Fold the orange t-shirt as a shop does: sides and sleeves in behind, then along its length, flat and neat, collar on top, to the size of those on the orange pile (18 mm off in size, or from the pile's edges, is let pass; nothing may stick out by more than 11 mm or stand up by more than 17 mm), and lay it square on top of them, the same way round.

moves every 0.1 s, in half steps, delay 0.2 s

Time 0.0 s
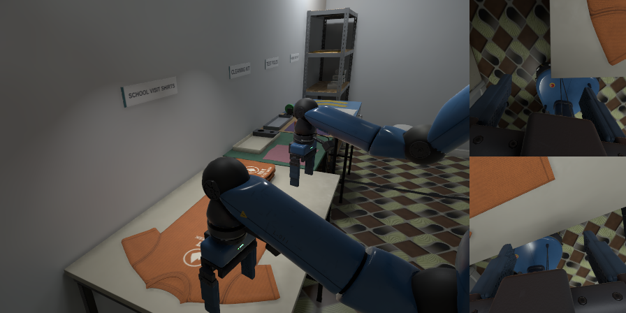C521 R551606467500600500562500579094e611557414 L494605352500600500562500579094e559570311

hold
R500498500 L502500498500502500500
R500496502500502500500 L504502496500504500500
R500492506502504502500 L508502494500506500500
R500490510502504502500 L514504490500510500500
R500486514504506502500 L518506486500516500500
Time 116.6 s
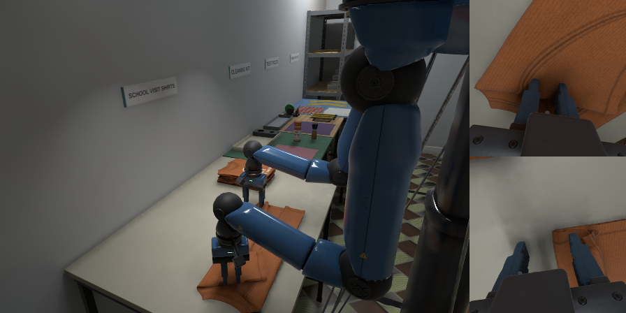C521 R512650501501600500590499457056e584600468 L492649402500600500600500510024e558602359

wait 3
R498498500 L500496500
R498484500e502482498 L500484500e500482500
R498466502e502464498 L500468500e500464500
R500454502e502456500 L500454500e498456500
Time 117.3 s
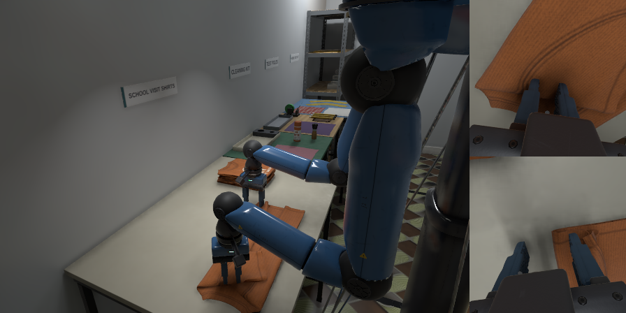C521 R512648501501600500590499457056e584599468 L492648402500600500600500510024e558600359

R500452500e500458500 L500452500e498458502
R500456498e500458500 L500456500e498458502
R500468500e502460498 L500468500e500458500
R500486500e502476498 L500486500e500476500
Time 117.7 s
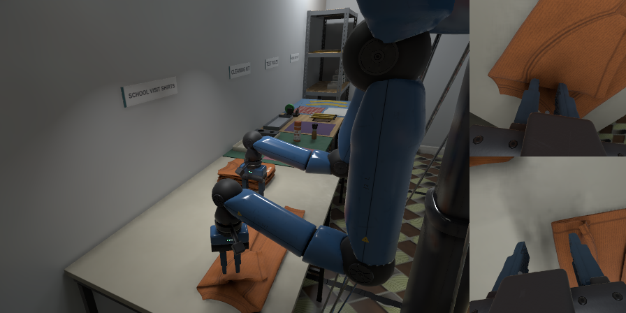C521 R512638502500600500590500457056e583589468 L492637402500600500600500510024e558591360

hold
R500500500
hold
hold
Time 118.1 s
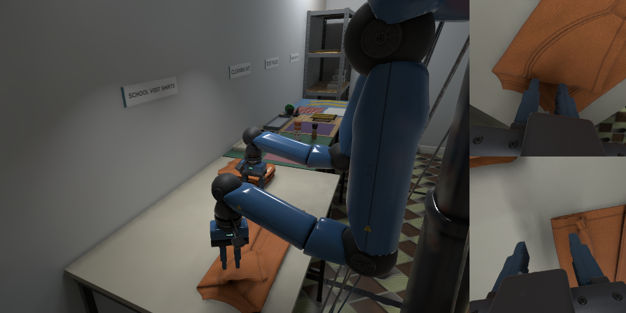C521 R512637501500600500590500457056e584586468 L492636402500600500600500510024e558588359

hold
B498501494
B493503483
B487506469
B483509457
B479511446
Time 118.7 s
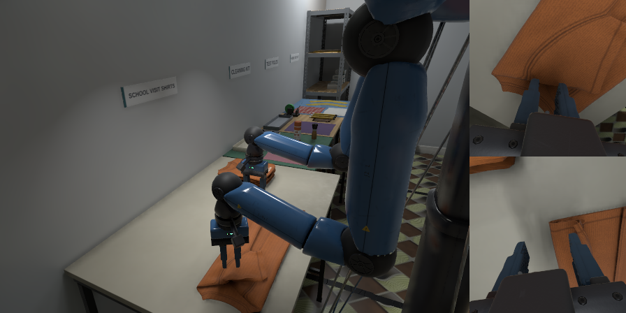C521 R515637503501600500589499455056e586586467 L492636404500600500600500507024e558588359

B475512438
B473513431
B472515428
B472516426
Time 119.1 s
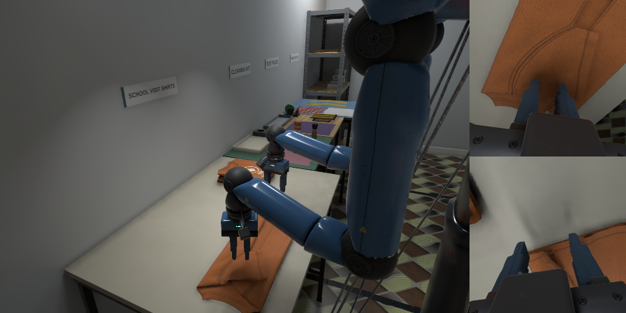C521 R538637506500600500581499441056e602586459 L500636412500600500600500492024e558588358

B472515427
B473514431
B475512437
B479511445
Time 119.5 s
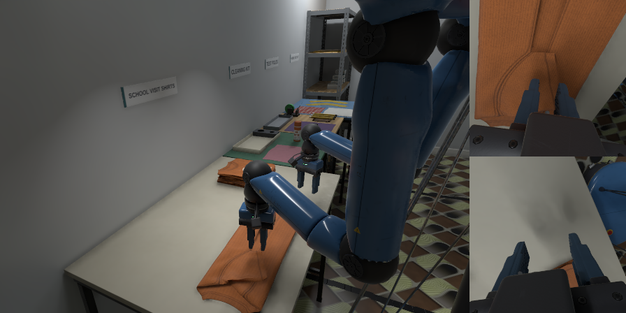C521 R574637503500600500564500423056e627586441 L514636422500600500594500467024e556588355

B483509455
L498500502 B487506466
B492503479
hold
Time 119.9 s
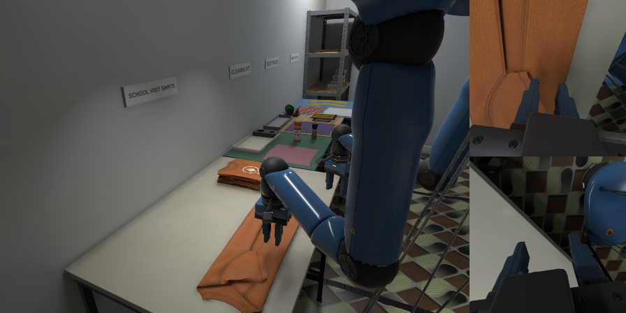C521 R594636498500600500552500415056e636586430 L523636426500600500589500454024e555588354

hold
R500502502500500500492 L500500502500500500524 B500500500
R498500500 L498500502
R498498498500498500500 L498498502500502500500
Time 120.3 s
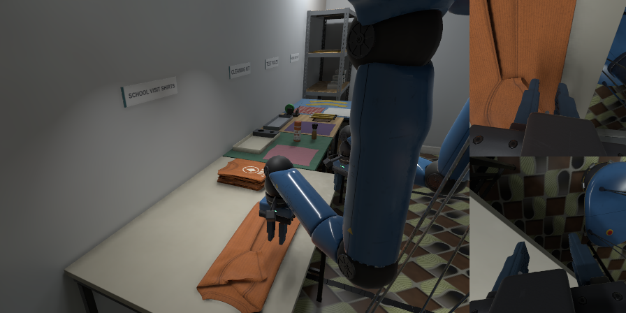C521 R599637496500600500549500413056e638586427 L525636427500600500587500451024e555588353

R498496496500494500500 L498498504500504500500
R496498496500492500500 L496498508500506500500
R492498496500490500500 L494498512500508500500
R490498496500486500500 L492498514498508500500
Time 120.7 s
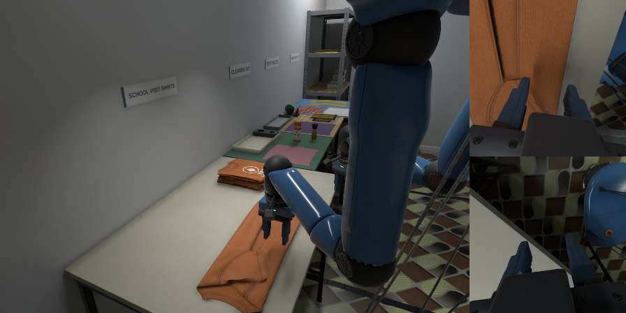C521 R599636496500600500551500414048e638586427 L525635428500600500586500449048e555588355

R490498496500484500500 L492498516498510500500
R488498494500482500500 L490496518500512500500
R486496492500482500500 L490496518500512500500
R486496492500480500500 L490496522500514500500
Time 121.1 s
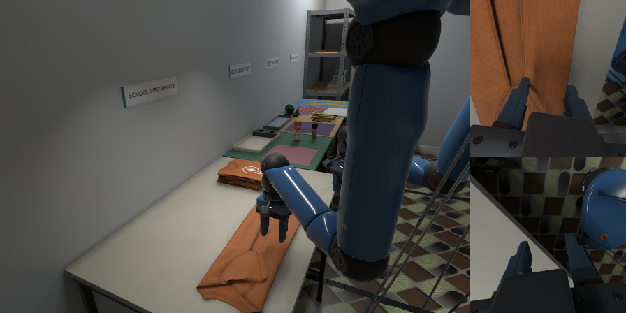C521 R597636495500600500560500420048e638586427 L523635431500600499582500442048e553588359

R484496492500476500500 L488498524500516500500
R482498490500474500500 L488498526500516500500
R482498490500474500500 L488496528500518500500
R482496490500474500500 L488496530502520500500
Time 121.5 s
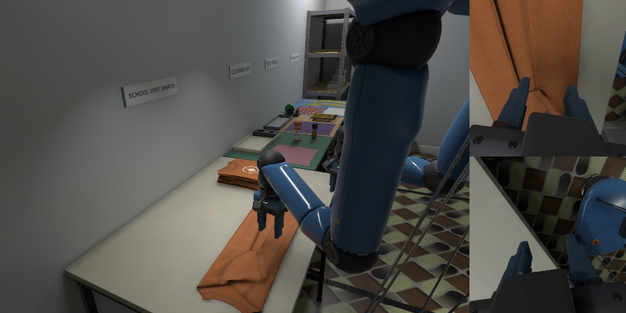C521 R594635493500600500571500430048e637586427 L521635436500600499576500435048e551588363

R480496490500472500500 L488496530502520500500
R478498490500470500500 L488498532500520500500
R478498490500468500500 L488498534500522500500
R478500490498468500500 L488498534500522500500
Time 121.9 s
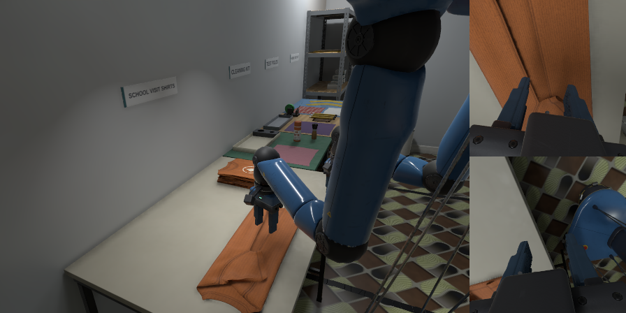C521 R590635491501600500584500446048e636586427 L518634442500600500566500425048e549587369

R478500488498466500500 L490498536500522500500
R476500488500466500500 L490500536500522500500
R476500488500466502500 L490500536500524500500
R474500488500466502500 L492500536500524500500
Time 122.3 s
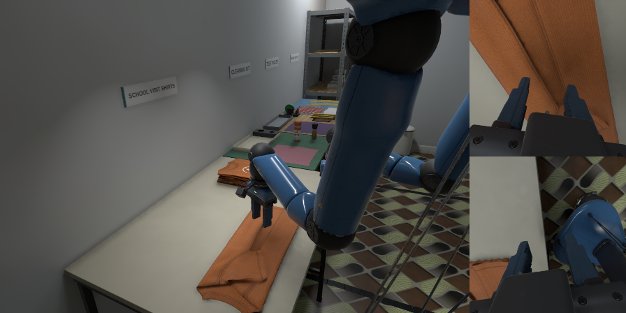C521 R585635489501600500595499468048e634586427 L516634450500600500552500415048e546586377

R474500490500466500500 L494502538502524500500
R474502490500464500500 L494502538502524500500
R474502490500464500500 L494502538500524500500
R474502488500464500500 L494502538500524500500
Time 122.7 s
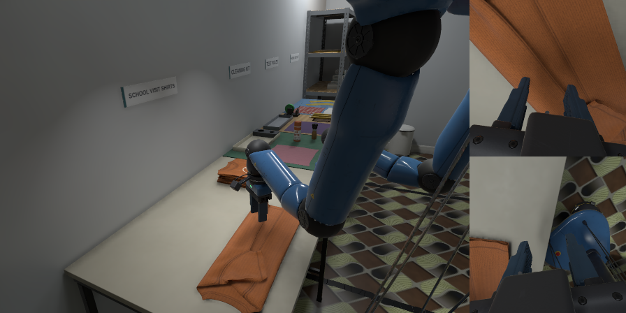C521 R579635486500600500600500494048e632585428 L514634458500600500536500407048e543584384

R474504490500466500500 L496504536500524500500
R474504490500466500500 L498504536500524500500
R474504490500466500500 L500504536502522500500
R474504490500466500500 L500504538502522500500
